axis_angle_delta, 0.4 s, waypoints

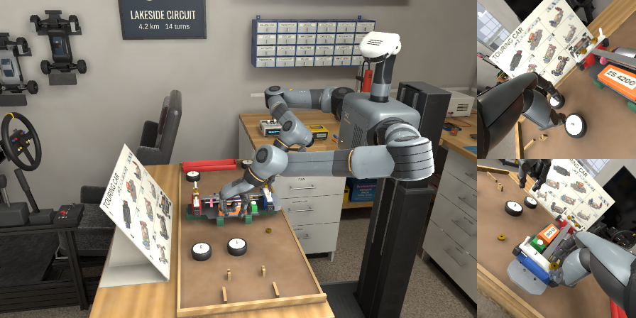R 449 27 115, 1 1 -100, 98 18 2, 5, tips 16 32 123, 25 61 124, 6 45 64, -14 43 57. L 587 248 136, 0 0 -100, -99 14 0, 14, tips 17 -25 124, 25 -68 125, 6 -44 75, -13 -40 67. Base. Camera 670 1166 737, -10 -91 -41, -99 10 1

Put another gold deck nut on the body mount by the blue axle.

right position: 0.0 0.1 -0.1; rotation: -0.04 0.00 -1.00 9.0; gripper: 0.3; thumb: 0.0 -0.1 0.0; index: 0.0 0.1 0.0; middle: 0.0 0.0 0.1; ring: 0.0 -0.1 0.1
left position: 0.0 0.0 0.0; gripper: 1.5; thumb: 0.0 0.0 0.0; index: 0.0 0.0 0.0; middle: 0.0 0.0 0.0; ring: 0.0 0.0 0.0
base: 0.0 0.0 0.0
